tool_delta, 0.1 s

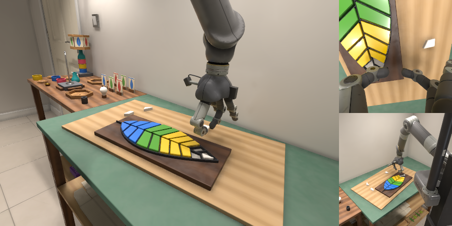R 138 260 491, 2 100 3, 68 -4 73, 28, tips 0 -27 158, 30 125 157, 0 24 160, -30 124 157. Base. Camera 339, 2 39 92, 100 -6 0

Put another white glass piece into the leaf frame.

R530552507500498515501t500500500i500500500m500499500r500499500 B500500500
